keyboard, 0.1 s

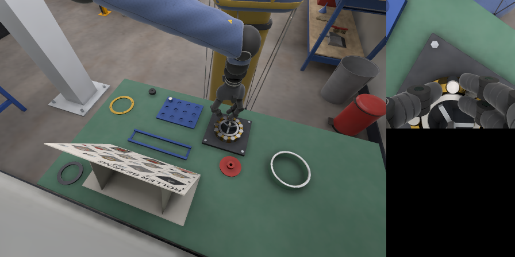R 144 635 509, 0 100 0, 99 0 16, 20, tips 0 -22 177, 15 20 178, -15 21 178. Base. Camera 707, 0 83 56, 100 0 0

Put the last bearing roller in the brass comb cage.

> a9 r8 w5
